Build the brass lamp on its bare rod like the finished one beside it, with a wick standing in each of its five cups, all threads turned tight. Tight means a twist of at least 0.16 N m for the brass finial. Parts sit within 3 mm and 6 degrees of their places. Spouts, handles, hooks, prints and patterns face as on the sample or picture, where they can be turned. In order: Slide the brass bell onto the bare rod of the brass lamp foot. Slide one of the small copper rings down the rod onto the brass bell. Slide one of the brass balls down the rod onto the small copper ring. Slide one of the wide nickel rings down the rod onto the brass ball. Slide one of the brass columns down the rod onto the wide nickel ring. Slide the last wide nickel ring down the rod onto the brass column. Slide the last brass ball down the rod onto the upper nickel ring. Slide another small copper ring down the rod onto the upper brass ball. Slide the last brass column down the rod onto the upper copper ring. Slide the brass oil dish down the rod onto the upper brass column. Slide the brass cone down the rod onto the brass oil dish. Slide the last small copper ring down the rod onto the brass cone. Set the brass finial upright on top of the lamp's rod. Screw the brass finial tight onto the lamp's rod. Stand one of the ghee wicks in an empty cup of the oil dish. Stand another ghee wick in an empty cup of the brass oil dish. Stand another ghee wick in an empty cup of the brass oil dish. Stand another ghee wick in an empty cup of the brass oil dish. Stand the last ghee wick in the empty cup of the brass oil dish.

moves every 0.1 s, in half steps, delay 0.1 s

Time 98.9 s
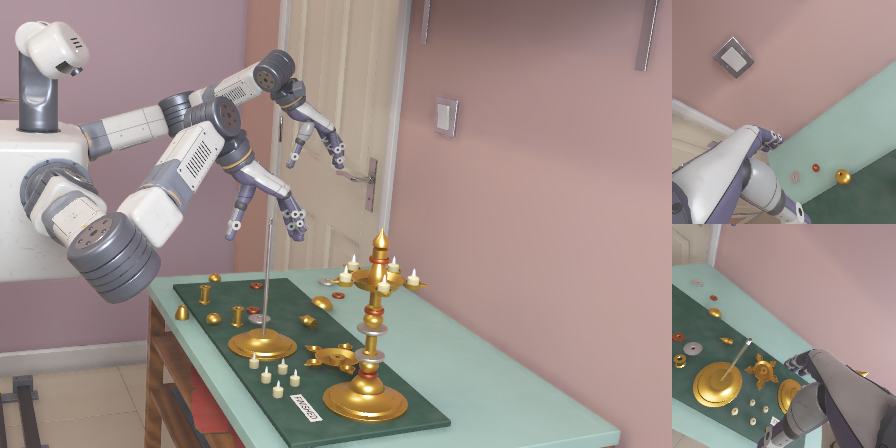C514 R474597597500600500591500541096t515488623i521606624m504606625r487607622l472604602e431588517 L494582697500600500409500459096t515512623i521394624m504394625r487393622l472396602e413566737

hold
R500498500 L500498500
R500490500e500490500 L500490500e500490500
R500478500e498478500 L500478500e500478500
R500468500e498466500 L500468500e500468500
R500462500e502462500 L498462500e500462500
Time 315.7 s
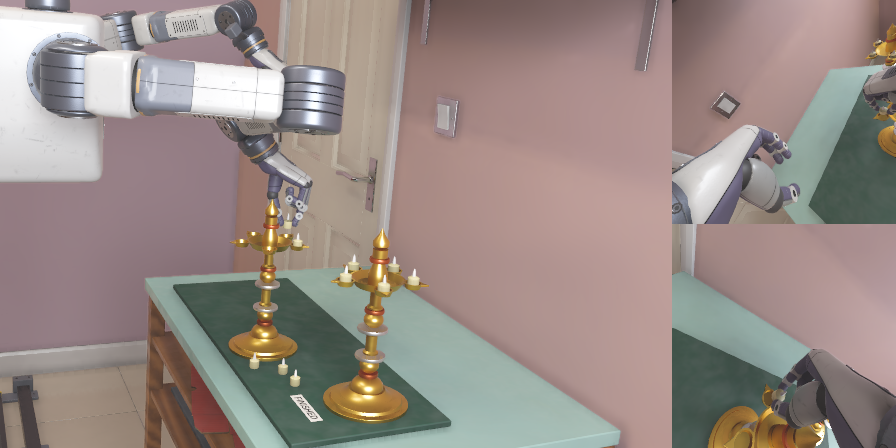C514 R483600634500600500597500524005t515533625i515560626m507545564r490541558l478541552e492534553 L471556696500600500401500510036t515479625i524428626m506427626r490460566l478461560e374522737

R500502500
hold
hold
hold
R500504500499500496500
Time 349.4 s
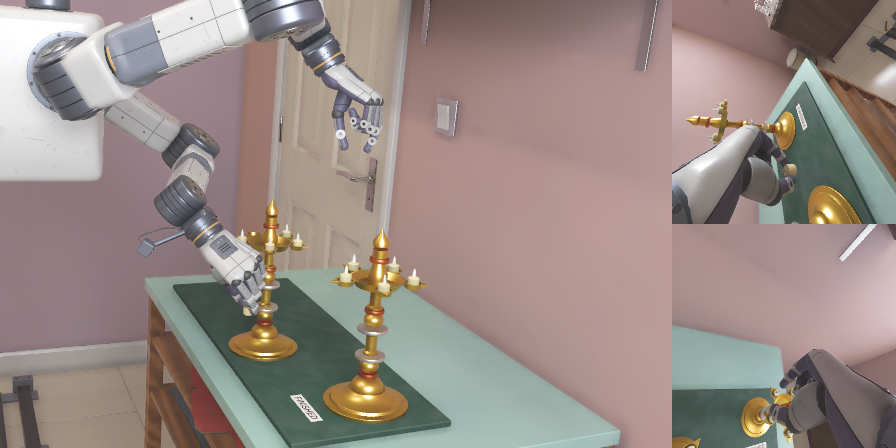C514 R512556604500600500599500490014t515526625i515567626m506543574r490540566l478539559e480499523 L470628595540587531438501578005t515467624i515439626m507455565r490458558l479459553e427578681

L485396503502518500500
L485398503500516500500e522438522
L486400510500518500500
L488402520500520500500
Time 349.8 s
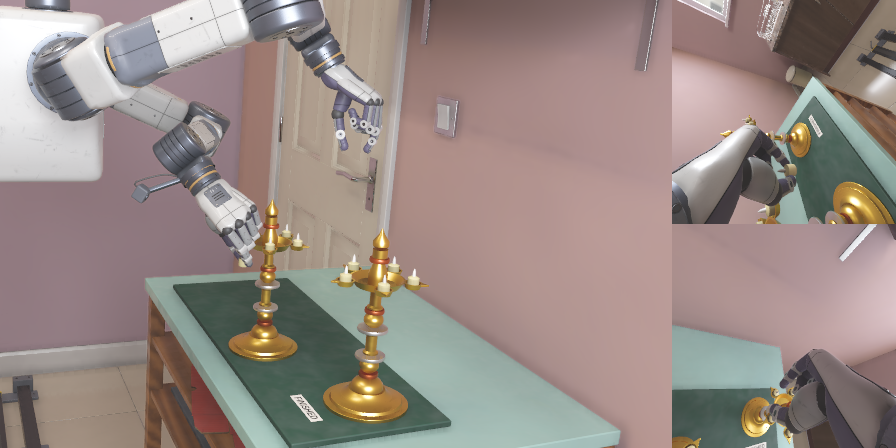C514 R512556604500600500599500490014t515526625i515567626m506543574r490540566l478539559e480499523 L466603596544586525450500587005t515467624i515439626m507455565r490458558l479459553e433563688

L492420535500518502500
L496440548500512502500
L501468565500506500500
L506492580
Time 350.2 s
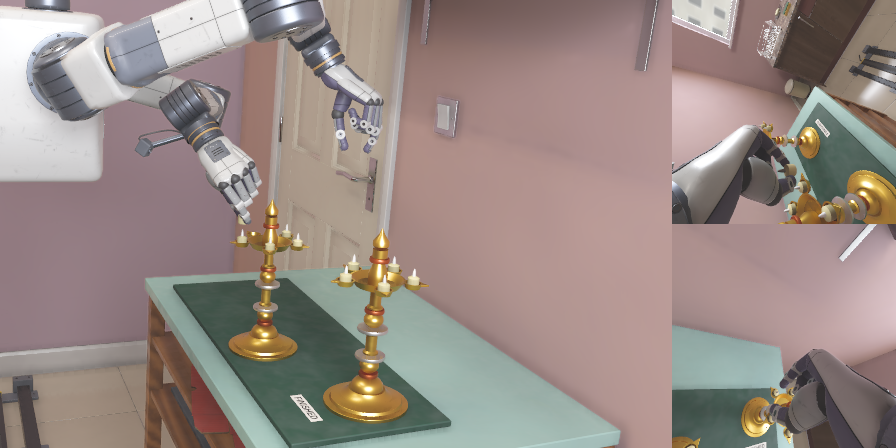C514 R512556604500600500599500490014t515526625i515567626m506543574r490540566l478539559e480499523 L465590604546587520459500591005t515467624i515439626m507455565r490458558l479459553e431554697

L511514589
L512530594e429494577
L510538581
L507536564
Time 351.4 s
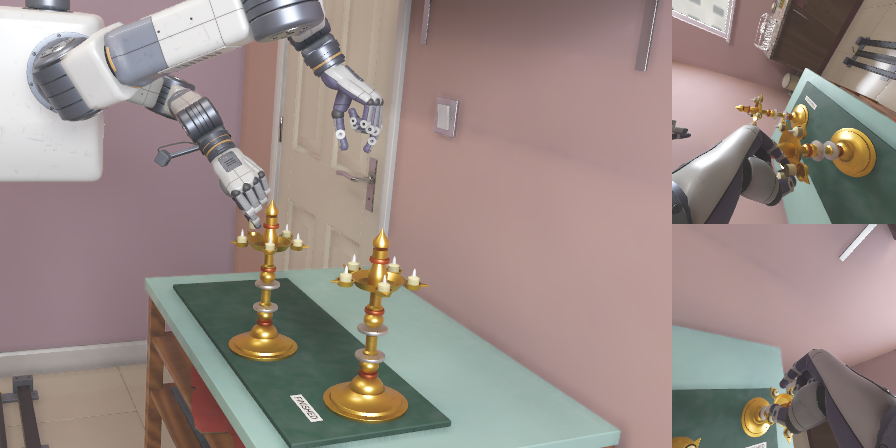C514 R512556604500600500599500490014t515526625i515567626m506543574r490540566l478539559e480499523 L467600632546587520459500591005t515467624i515439626m507455565r490458558l479459553e407554722

L499516504
L500516502498500500500
hold
L500504500t501495499i501505499
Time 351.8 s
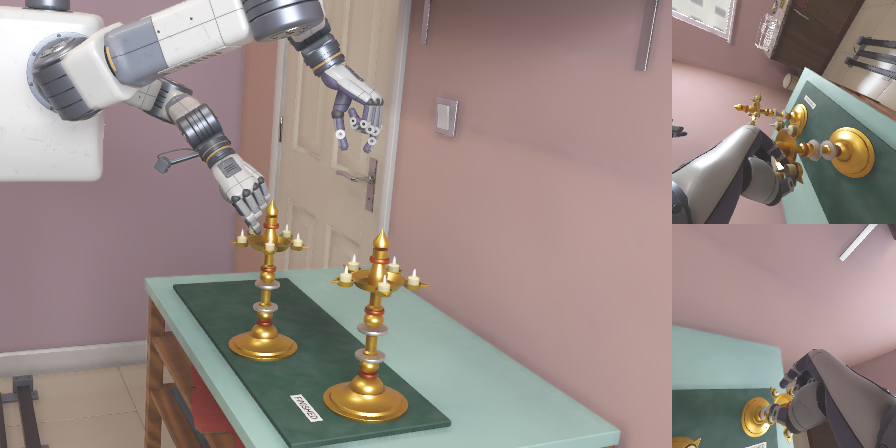C514 R512556604500600500599500490014t515526625i515567626m506543574r490540566l478539559e480499523 L467604633546586519459502591005t515467624i515439626m507455565r490458558l479459553e406556722

L500502500t500498500i500502500
Lt500501500i500499500
Lt500503500i500497500
Lt500505500i500495500
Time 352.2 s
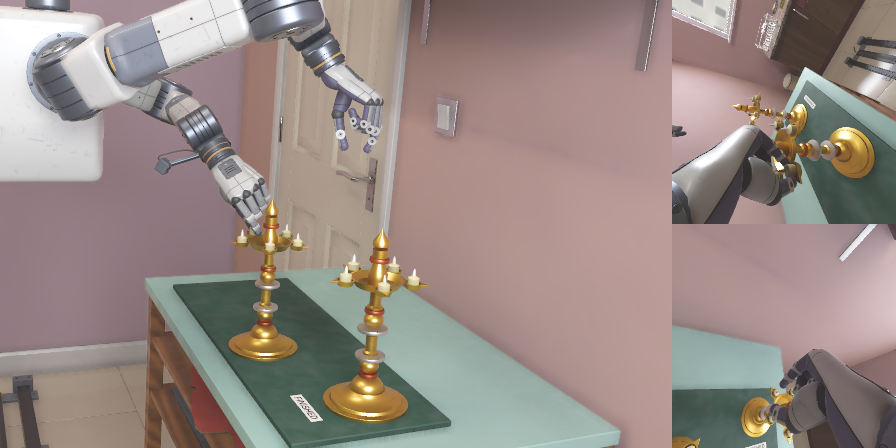C514 R512556604500600500599500490014t515526625i515567626m506543574r490540566l478539559e480499523 L467604633547586519459502591007t515468624i515438626m507455565r490458558l479459553e405557722

hold
Li499497500m500501503r500500502l500500502
Lm500502504r500501504l501502503
Lm500500503l501503503
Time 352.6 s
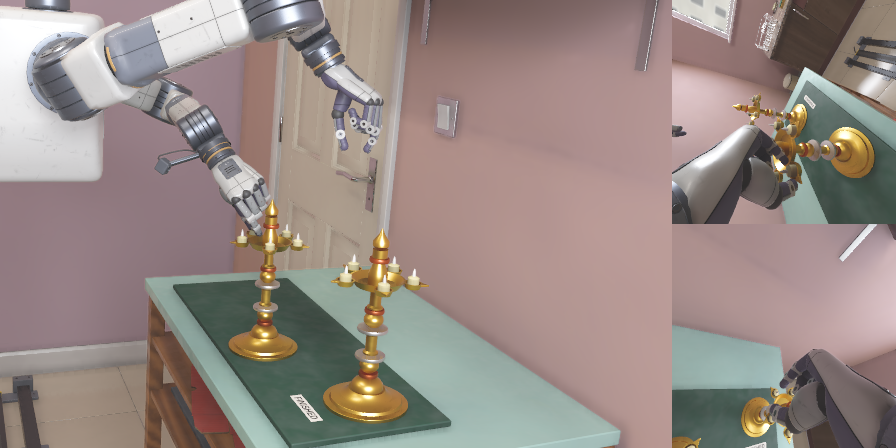C514 R512556604500600500599500490014t515526625i515567626m506543574r490540566l478539559e480499523 L467604633546586519459502591013t515472624i515433626m507456566r490459559l478459554e405557722

Lm500502504l501502503
Lm500501504r500500502l500500502
Lr500500502l500500502
Lm499500502r500500502
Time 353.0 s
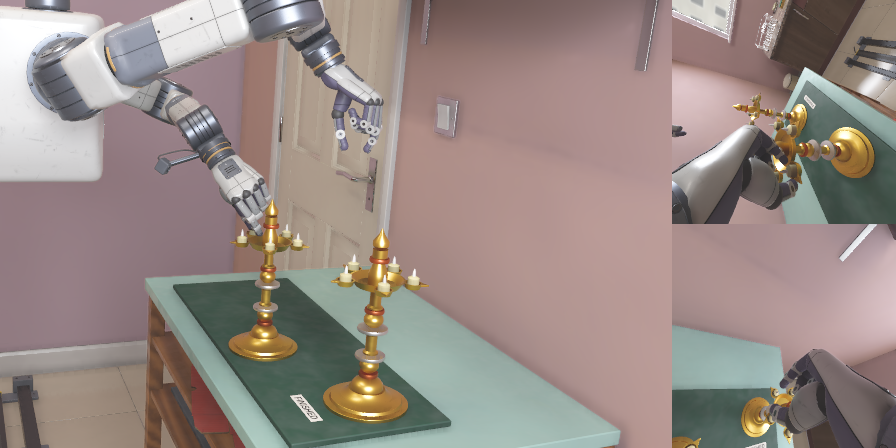C514 R512556604500600500599500490014t515526625i515567626m506543574r490540566l478539559e480499523 L467604633546586519459502591012t515473624i515433626m507458571r490459563l479461557e405557722

Lm499499502r500500502l500500502
Lr500500502
Lt500495500i501507500m500499502r500500502
hold
Lt500495500i501508500
Lt500495500i501508500
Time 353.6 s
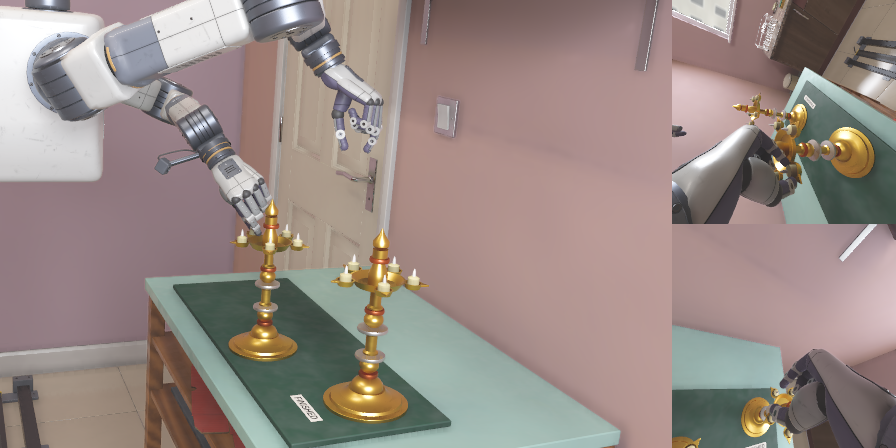C514 R512556604500600500599500490014t515526625i515567626m506543574r490540566l478539559e480499523 L467604633546586519459502591007t515469625i516438626m506457574r490460566l478461559e405557722

Lt500498499i500505498
Lt501495498i501506497m500500498r500500498l501499498
Lt501494498m500500497r500500497
Ll501500497
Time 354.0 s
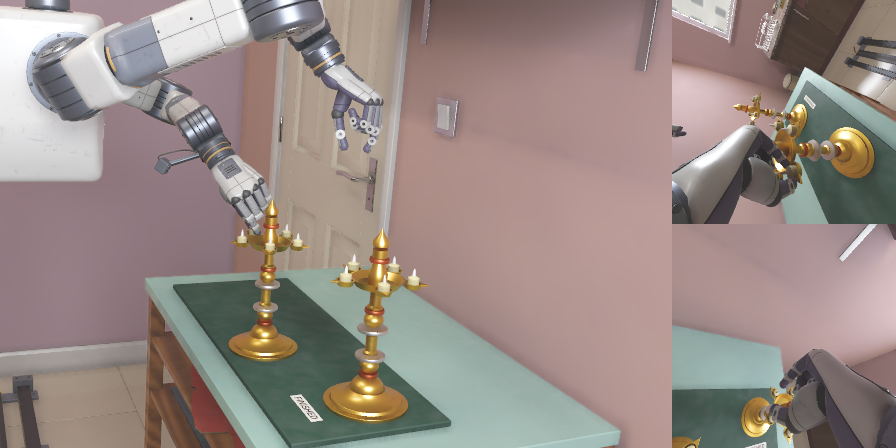C514 R512556604500600500599500490014t515526625i515567626m506543574r490540566l478539559e480499523 L467604633547586519459502591006t515469624i516441625m506457573r490459565l479461558e406557722

Lm500500497r500500497l500500498
Lm500500497r500500497l500500498
Lm500500497l500499498
Lm500500497r500499498
L498500500l500499499
hold
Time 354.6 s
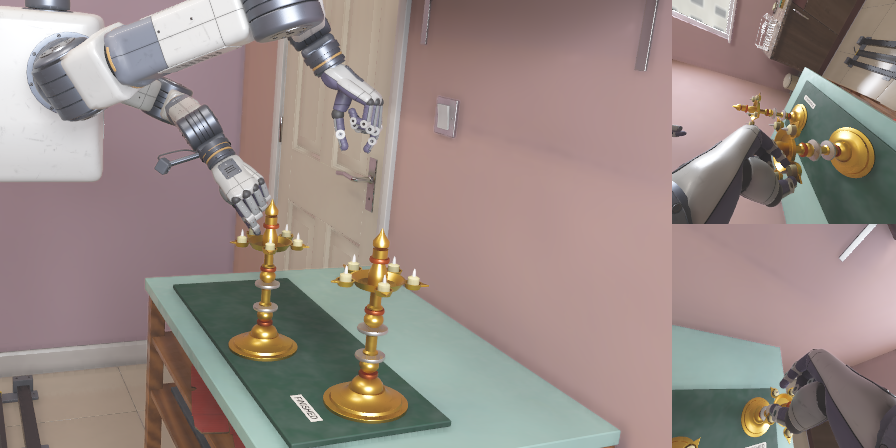C514 R512556604500600500599500490014t515526625i515567626m506543574r490540566l478539559e480499523 L467604633546586519459502591005t515469624i516440625m506456568r490459560l479460555e405557722

L498500500
hold
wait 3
L500500498t500496499i500504499m500500499r500500499l500500499
Lt500498500i500502500l500500499
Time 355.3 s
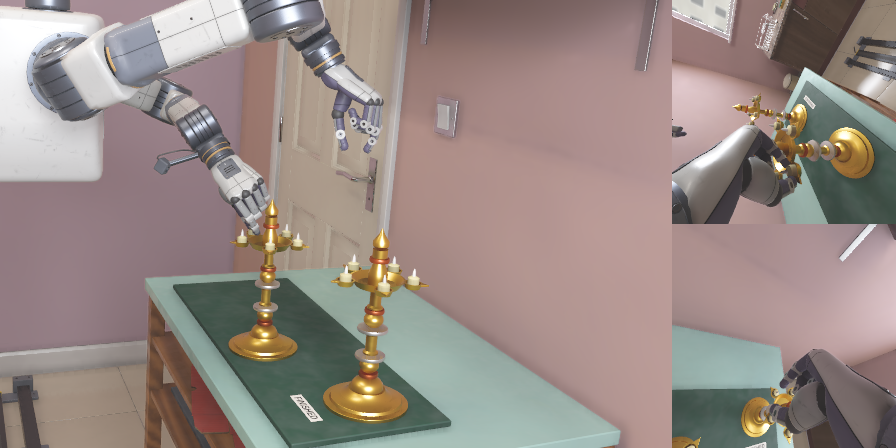C514 R512556604500600500599500490014t515526625i515567626m506543574r490540566l478539559e480499523 L467604632547586519459502591005t515468624i516440625m506456567r490459560l478459554e405557722

Lt500501500i500499500m500500501r500500501l500500501
Lt500503500i500497500m500500501r500500501l500500501
Lt500505500i500495500
Li500496500
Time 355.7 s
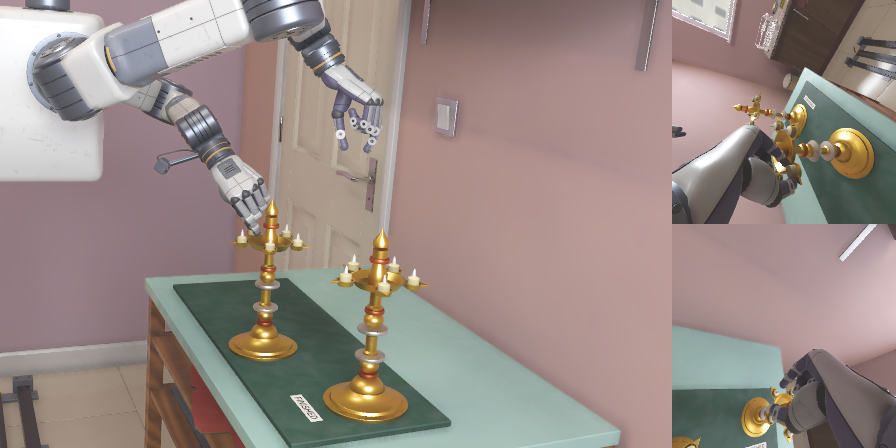C514 R512556604500600500599500490014t515526625i515567626m506543574r490540566l478539559e480499523 L467604632546586519459502591008t515471624i516438625m506456568r490459560l478459554e406557722

Lt500502500i499497500m500500502r500500502l500500501
Lm500501503r500501503l500500502
Li499499500m500501504r500501504
Li500499500m500501503l500500502
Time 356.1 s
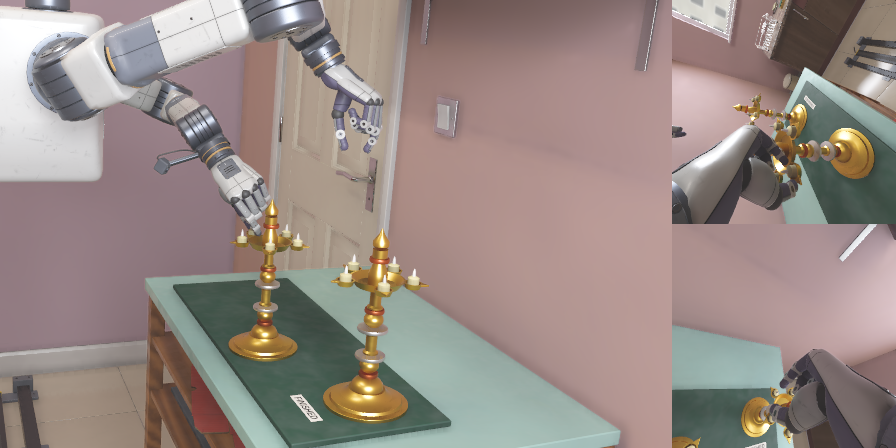C514 R512556604500600500599500490014t515526625i515567626m506543574r490540566l478539559e480499523 L467604632546586519459502591013t515473624i515434626m507457570r490459563l478459556e406557722

Lm500500502r500500502
Lm500500502r500500502l501501503
Lm500499502
L500498500l501501502
L500490500
L500478500
L499468494
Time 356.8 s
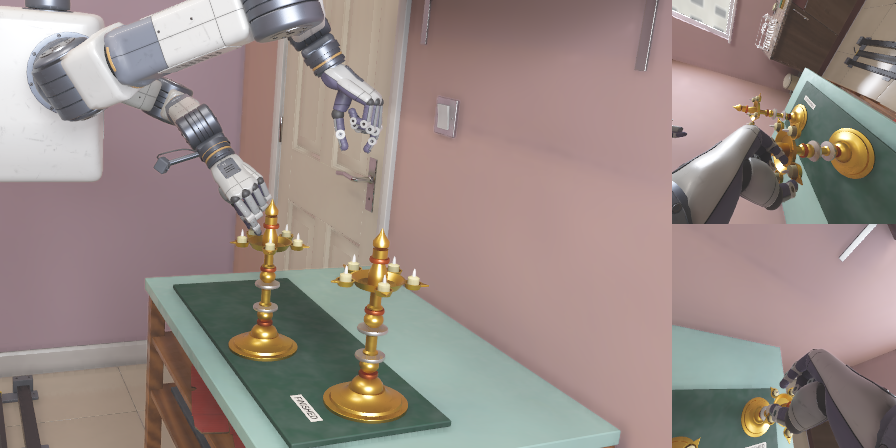C514 R512556604500600500599500490014t515526625i515567626m506543574r490540566l478539559e480499523 L467603632546586519459502591014t515473624i515433626m507457574r490460566l479461560e406557722

L497466485t500505500i500495500
L492474466t500512500i500488500
L489482445
L485486422
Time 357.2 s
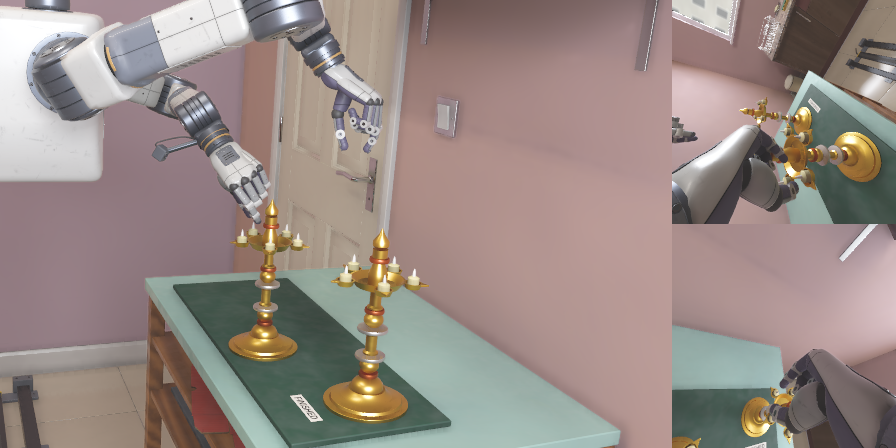C514 R512556604500600500599500490014t515526625i515567626m506543574r490540566l478539559e480499523 L466596627546586519459502591024t515480625i515426626m507457574r490460566l479461560e412555718

L482486409e572512427
L479486403i500499500e574508416
L479486401
L479486401
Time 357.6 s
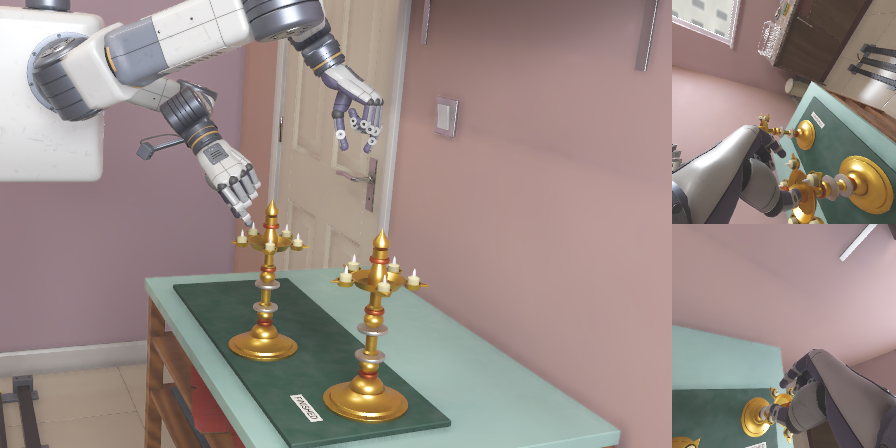C514 R512556604500600500599500490014t515526625i515567626m506543574r490540566l478539559e480499524 L462594610546586519459502591031t515485624i515421626m507457574r490460566l479461560e424557706

L480484405
L481486413
L483488424
L489492445
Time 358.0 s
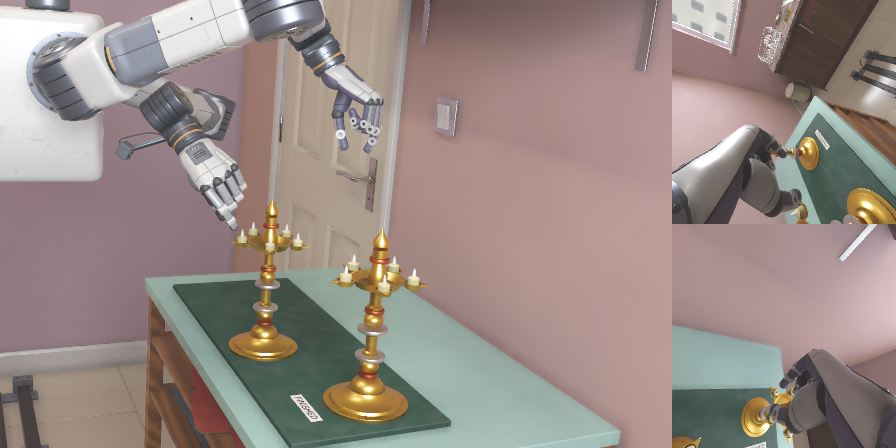C514 R512556604500600500599500490014t515526625i515567626m506543574r490540566l478539559e480499524 L458591590546586519459502591032t515486624i515421626m507457574r490460566l479461560e436559685

L493496468
L496498487
hold
L500500500
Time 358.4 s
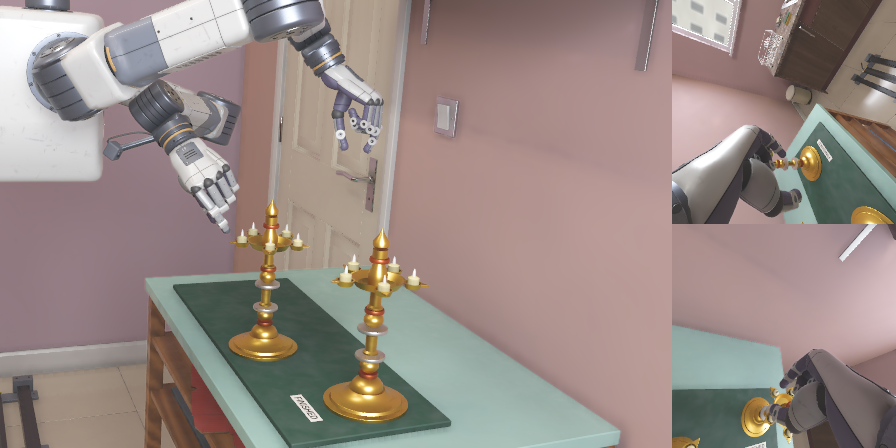C514 R512556604500600500599500490014t515526625i515567626m506543574r490540566l478539559e480499523 L457589581546586519459502591032t515486624i515421626m507457574r490460566l479461560e439559675

hold
hold
hold
hold
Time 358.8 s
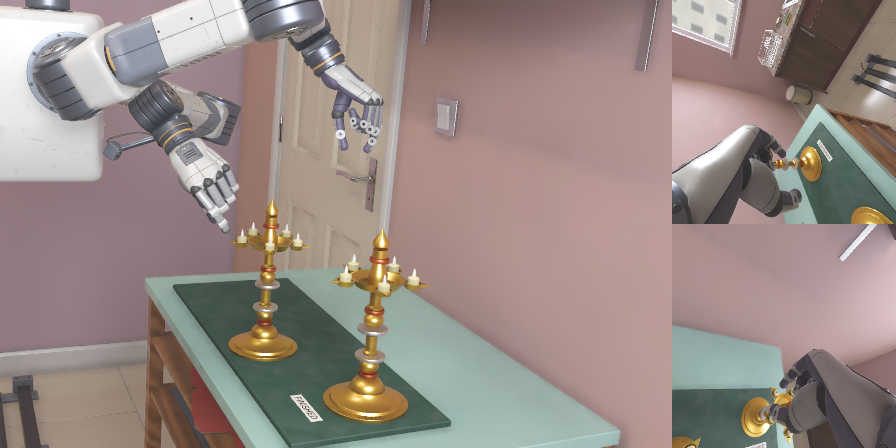C514 R512556604500600500599500490014t515526625i515567626m506543574r490540566l478539559e480499523 L457589581546586519459502591032t515486624i515421626m507457574r490460566l479461560e439559675

hold
hold
hold
hold
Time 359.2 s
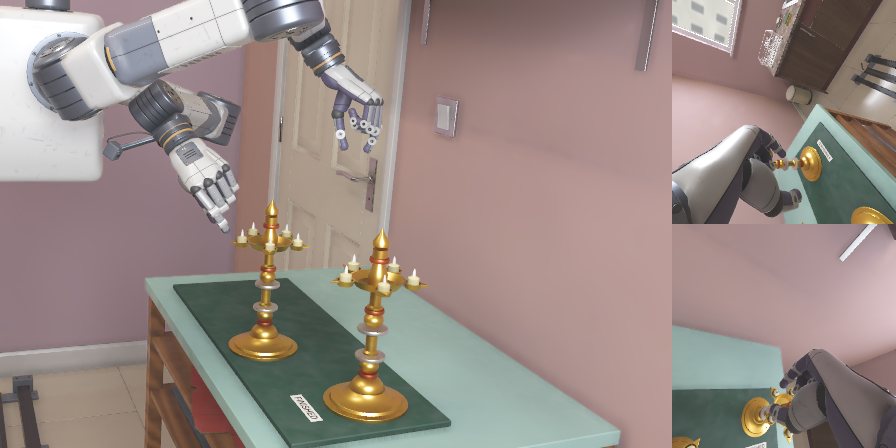C514 R512556604500600500599500490014t515526625i515567626m506543574r490540566l478539559e480499523 L457589581546586519459502591032t515486624i515421626m507457574r490460566l479461560e439559675

hold
hold
hold
hold
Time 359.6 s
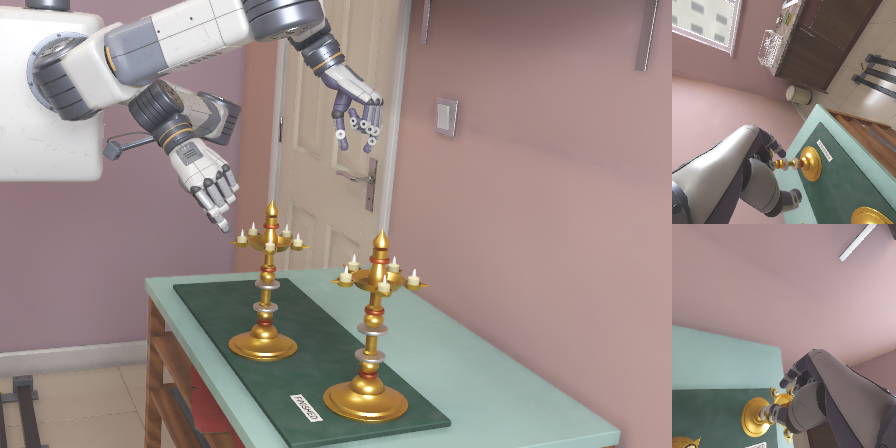C514 R512556604500600500599500490014t515526625i515567626m506543574r490540566l478539559e480499523 L457589581546586519459502591032t515486624i515421626m507457574r490460566l479461560e439559675

done
